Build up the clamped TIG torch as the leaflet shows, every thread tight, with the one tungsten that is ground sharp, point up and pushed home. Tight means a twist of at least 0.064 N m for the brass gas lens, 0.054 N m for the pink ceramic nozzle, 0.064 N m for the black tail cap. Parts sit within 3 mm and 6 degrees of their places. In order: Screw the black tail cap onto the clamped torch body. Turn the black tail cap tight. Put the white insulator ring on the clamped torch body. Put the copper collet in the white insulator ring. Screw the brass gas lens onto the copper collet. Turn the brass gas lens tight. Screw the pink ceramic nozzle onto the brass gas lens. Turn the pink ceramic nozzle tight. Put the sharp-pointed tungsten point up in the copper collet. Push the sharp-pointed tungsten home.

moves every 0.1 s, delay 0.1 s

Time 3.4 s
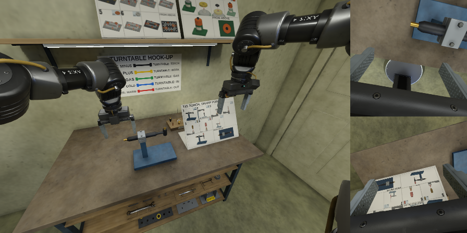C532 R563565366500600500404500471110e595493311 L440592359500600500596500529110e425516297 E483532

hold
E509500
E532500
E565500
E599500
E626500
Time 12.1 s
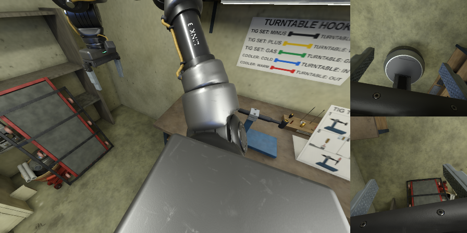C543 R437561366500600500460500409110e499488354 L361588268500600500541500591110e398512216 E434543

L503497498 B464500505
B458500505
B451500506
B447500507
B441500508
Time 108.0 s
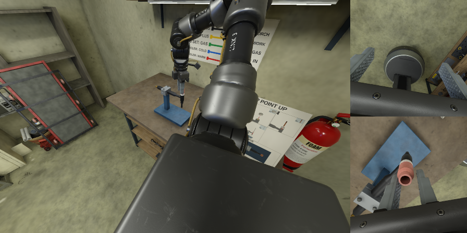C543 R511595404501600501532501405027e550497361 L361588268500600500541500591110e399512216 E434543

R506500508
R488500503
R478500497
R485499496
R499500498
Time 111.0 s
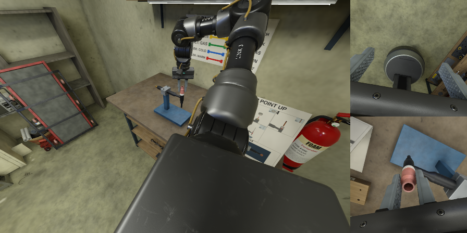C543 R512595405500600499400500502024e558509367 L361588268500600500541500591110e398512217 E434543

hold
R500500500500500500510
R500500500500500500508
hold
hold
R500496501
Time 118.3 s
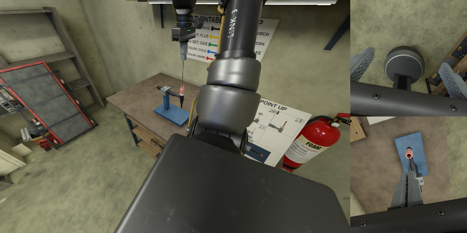C543 R512551404503600498436500423001e538478345 L361588268500600500541500591110e398512216 E434543

hold
hold
R500502500
R501504500
R501505500
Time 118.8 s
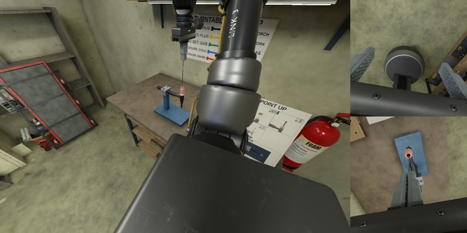C543 R512552404502600498436500423001e538478345 L361588268500600500541500591110e398512216 E434543

R500505500
R499506500500500499500
R500506500
R500506500
R500506500e507505505
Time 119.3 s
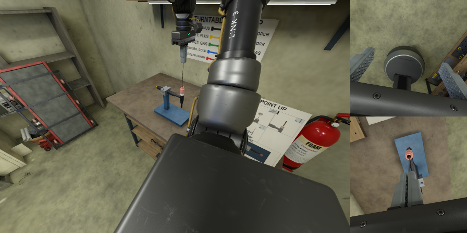C543 R512555405503600498436501423001e539479347 L361588268500600500541500591110e398512216 E434543

R500506499e507506506
R501506499e506506505
R500506500e505505504
R500506500e505505504
R500506500
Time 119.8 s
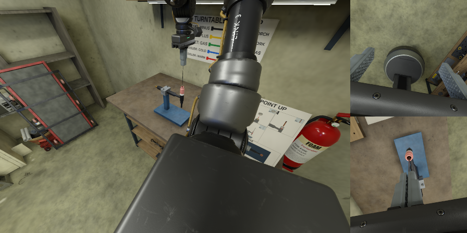C543 R512558404503600498436501423001e542482349 L361588268500600500541500591110e398512216 E434543

R500505500
R500506499
R500506499
R500505499
hold
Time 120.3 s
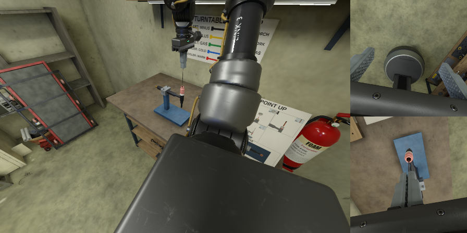C543 R512561404503600498436500423001e544484351 L361588268500600500541500591110e398512216 E434543

R500500500
hold
hold
R500507500
R500515500
R500525500
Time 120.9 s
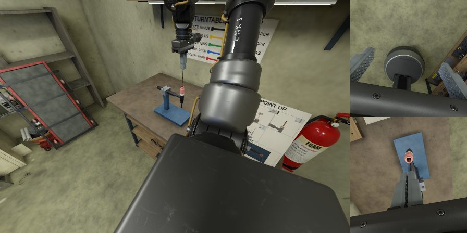C543 R512563405503600498436501423001e544484351 L361588268500600500541500591110e398512217 E434543

R501532500
R501537500
R500538500
R500533500
R500527500
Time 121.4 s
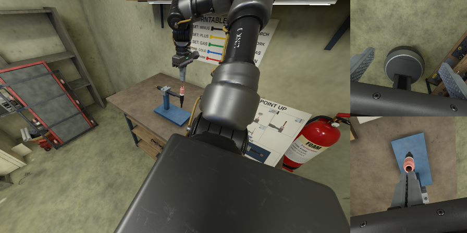C543 R512580405503600498436500423001e549493358 L361588268500600500541500591110e398512216 E434543

R500519500
R500513499
hold
hold
hold
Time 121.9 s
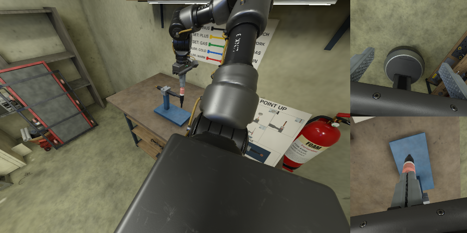C543 R512587405503600498436500423001e552498362 L361588268500600500541500591110e398512216 E434543

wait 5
R500499500500500500540
R500499500500500500540
R500499500500500500540
R500500499500500500540
R500500499500500500538
hold
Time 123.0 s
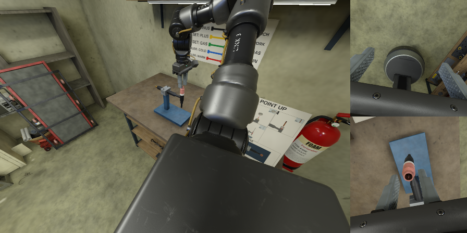C543 R512587404503600498436500423040e551498362 L361588268500600500541500591110e398512216 E434543

hold
hold
R499504501
R496511503501500501500
R493520506501500502500
R491528508502500502500
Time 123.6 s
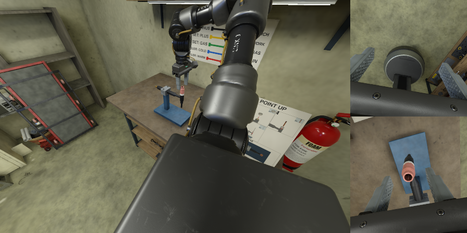C543 R512589405503600498436500423056e551499363 L361588268500600500541500591110e398512217 E434543

R492533507501500502500
R495533504501500501500
R497527502e500514509
R499519500
R500513499
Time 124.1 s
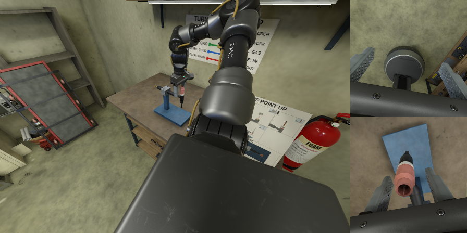C543 R509604408500600500436500423056e551509369 L361588268500600500541500591110e398512216 E434543

R500510499
R500508500
R500508500
R500509500
R500510500
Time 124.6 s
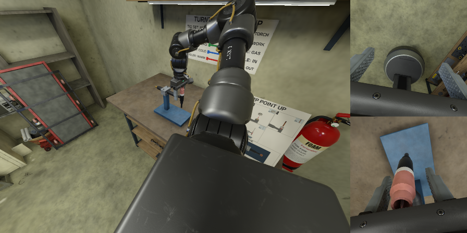C543 R508608408500600501436501423056e551511371 L361588268500600500541500591110e398512217 E434543

R500504500
R500496500
R500493500
R500493500
hold
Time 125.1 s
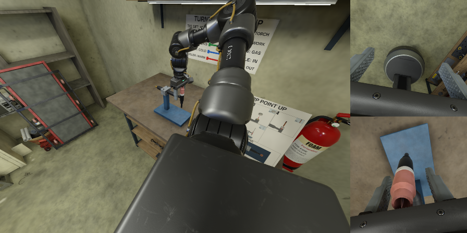C543 R508607407500600500436500423056e551511370 L361588268500600500541500591110e398512216 E434543

hold
hold
hold
hold
hold
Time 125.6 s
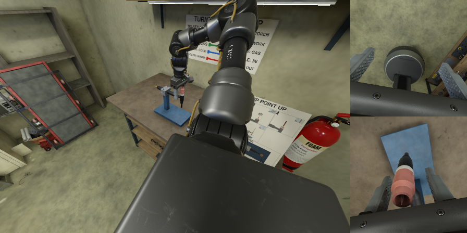C543 R509606408500600500436500423056e551510370 L361588268500600500541500591110e398512216 E434543

R500499500
hold
hold
hold
R500493500500500500514
R500484499
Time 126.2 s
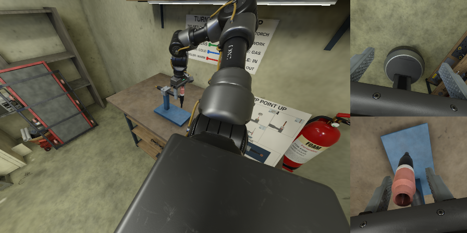C543 R508606408500600500436500423056e551510370 L361588268500600500541500591110e398512216 E434543

R500471499
R500461498
R501451494
R501446487e501467474
R502445475e507466469
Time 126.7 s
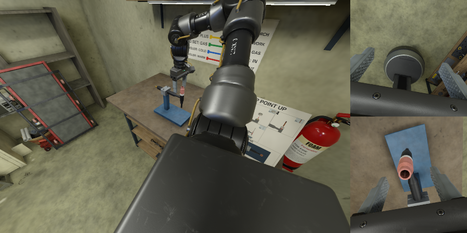C543 R509591407500600500436500423070e551501364 L361588268500600500541500591110e398512216 E434543

R504449463500500500500e514469466
R507455452e522474464
R508463447e525479464
R508472450e524485467
R507480456e520489472
